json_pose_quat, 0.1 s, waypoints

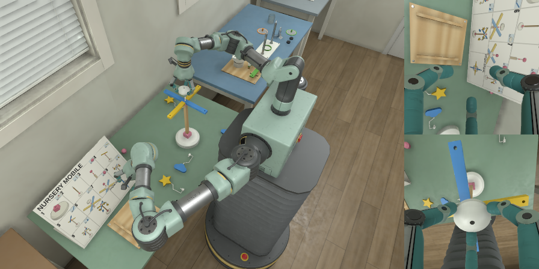R 507 -78 381, 6 1 -100, -66 -75 -5, 51, tips 0 -33 146, 29 17 146, -29 17 146. L 449 406 277, 38 18 -91, 67 62 40, 62, tips 0 39 147, 34 -20 147, -33 -19 147. Base. Camera -101 712 1298, 33 -52 -79, -84 -54 0
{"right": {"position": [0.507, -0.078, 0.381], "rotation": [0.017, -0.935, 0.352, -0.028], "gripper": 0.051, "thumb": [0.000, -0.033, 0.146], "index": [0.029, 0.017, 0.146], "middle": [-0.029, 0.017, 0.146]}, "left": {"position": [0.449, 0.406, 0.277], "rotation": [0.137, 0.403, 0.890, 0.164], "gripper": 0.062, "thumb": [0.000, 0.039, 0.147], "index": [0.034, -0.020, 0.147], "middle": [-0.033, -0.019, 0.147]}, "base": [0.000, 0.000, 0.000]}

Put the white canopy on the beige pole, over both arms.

{"right": {"position": [0.495, -0.066, 0.377], "rotation": [0.002, -0.930, 0.367, 0.000], "gripper": 0.036, "thumb": [0.000, -0.021, 0.142], "index": [0.013, 0.007, 0.140], "middle": [-0.012, 0.007, 0.139]}, "left": {"position": [0.449, 0.405, 0.277], "rotation": [0.138, 0.401, 0.891, 0.163], "gripper": 0.061, "middle": [-0.034, -0.020, 0.147]}}
